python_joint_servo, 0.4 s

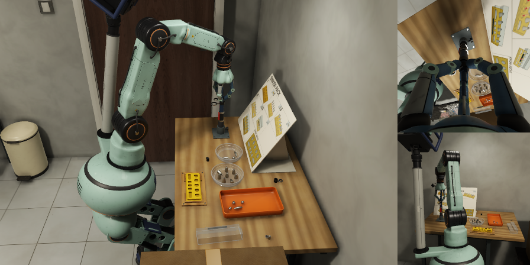R joints -12 3 101 -2 65 83, 409 82 200, 1 0 -100, 33 -94 0, 12, tips 0 -14 145, 13 6 145, -12 7 145. Torso joints 161. Base. Camera -214 -1216 987, 30 77 -56, 93 -36 0
arm.servo_j([-0.207, 0.044, 1.770, -0.043, 1.131, 1.452])
arm.gripper.move(0.012)
arm.move_thumb(0.000, -0.014, 0.145)
arm.move_index(0.013, 0.006, 0.145)
arm.move_middle(-0.012, 0.007, 0.145)
torso.move(0.161)
base.move(0.000, 0.000, 0.000)

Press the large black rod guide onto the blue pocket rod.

arm.servo_j([-0.205, 0.044, 1.764, -0.039, 1.139, 1.448])
arm.gripper.move(0.000)
arm.move_thumb(0.000, 0.006, 0.134)
arm.move_index(-0.013, -0.008, 0.126)
arm.move_middle(0.013, -0.007, 0.127)
